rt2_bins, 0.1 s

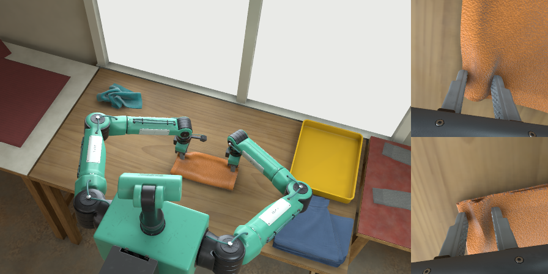R 637 -129 23, -1 0 -100, -100 -5 1, 31. L 620 116 21, -1 1 -100, -100 -5 1, 32. Base. Camera -481 -323 1780, 56 17 -81, 33 -94 3

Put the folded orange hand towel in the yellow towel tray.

0 127 128 127 128 128 128 188 127 128 128 128 128 128 187 128 128 128
